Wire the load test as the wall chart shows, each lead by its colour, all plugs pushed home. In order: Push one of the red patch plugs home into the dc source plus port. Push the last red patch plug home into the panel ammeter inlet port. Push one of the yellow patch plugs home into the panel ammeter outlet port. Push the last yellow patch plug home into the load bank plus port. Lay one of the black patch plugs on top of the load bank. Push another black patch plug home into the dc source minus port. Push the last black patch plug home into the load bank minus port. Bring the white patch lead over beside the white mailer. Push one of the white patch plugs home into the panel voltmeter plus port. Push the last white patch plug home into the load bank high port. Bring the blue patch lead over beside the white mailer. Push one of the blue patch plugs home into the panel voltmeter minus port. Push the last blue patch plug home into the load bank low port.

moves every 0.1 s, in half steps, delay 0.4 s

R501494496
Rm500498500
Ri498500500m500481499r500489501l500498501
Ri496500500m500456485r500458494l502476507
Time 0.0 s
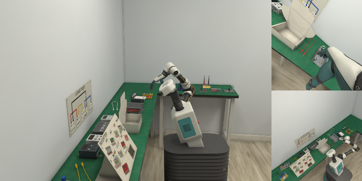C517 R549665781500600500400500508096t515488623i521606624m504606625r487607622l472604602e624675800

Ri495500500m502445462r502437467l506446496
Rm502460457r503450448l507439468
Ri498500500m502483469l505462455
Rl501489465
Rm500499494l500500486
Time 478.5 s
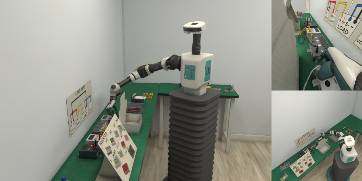C517 R456710738536587466434499425009t515530625i515564625m507543573r490540565l479539560e518626788

R504526501t501501499
R504528501
R504532501m500502505r500501503
R497500498500500500500m500502506
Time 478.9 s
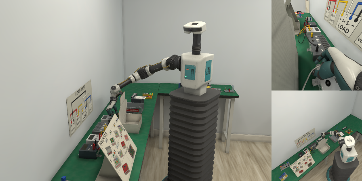C517 R455711738536587466433498425008t515530625i515564625m506543573r490540565l479539560e518628787

hold
Rr500500504
Rt500499500
Rm499503504
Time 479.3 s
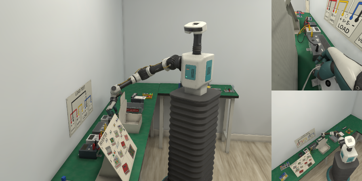C517 R455712738534588467434498425007t515531624i515563625m506543572r489540564l479539560e519630786

hold
R497500500
R488486509m500503503r501501502
R475466519m500503503
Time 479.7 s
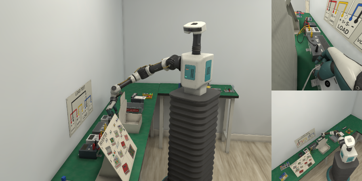C517 R455712738533588467434497425007t515531624i515564625m506542575r490540566l479539560e518628788

R465448526m500503502
R462436529r500500499
R473440532504502498500m500500499r499500498
R477448543512502497500
R481470561522506497500m500499498
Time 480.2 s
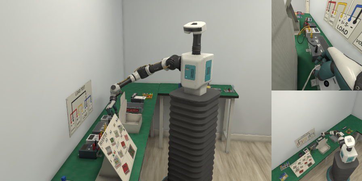C517 R454709739534588467434497425008t515530624i515564625m506543576r491541568l479539560e517626788

R483494575530508498500
R485514582536510500500m500499498
R488526584537512501500
R491532587540512501500m500499499
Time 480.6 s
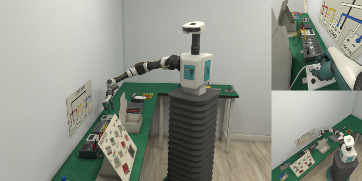C517 R446699747535589470433501426009t515530624i515563625m506545577r490541567l479539560e513617788

R494534589540514501500m500499499
R497534589540514503500
R499534590542514507500
R502534590543512510500
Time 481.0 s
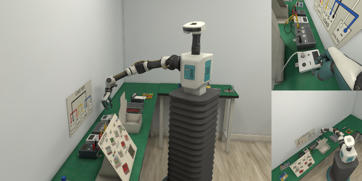C517 R442701764534593488428518433009t515530624i515563625m506544575r490541566l479539560e513615788

R503530591541512512500
R504526594541512512500
R502522595543512516500
R504516594543510520500
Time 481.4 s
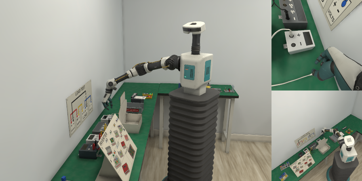C517 R440709784532594511422533448008t515530624i515563625m506544574r490541566l479539560e515620788

R506510593542508525500
R507502589542504527500
R507498573541500532500
R506492548537494531500
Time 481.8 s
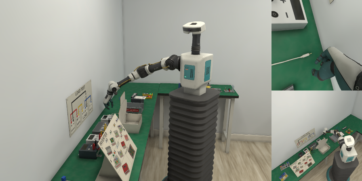C517 R439715804527590535415539466008t515530624i515563625m506544574r490541566l479539560e519626789

R508488526532488530500
R506484505530482530500
R507482488527478531500
R504482472524474528500
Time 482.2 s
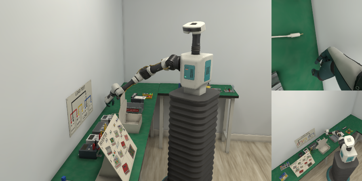C517 R439717824513579559407530480008t515530624i515563625m506544574r490541566l479539560e525630793

R502480461518468526500
R499480449512462524500
R499484436506456522500
R503490424502452517500
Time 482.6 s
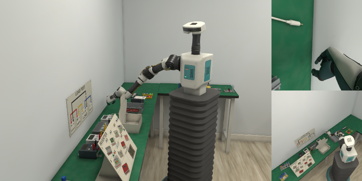C517 R439714827490566575405515474008t515530624i515563625m506544574r490541566l479539560e532630798

R509498416499450512500
R516508411497450508500
R523518411494450501500
R528524418495452496500
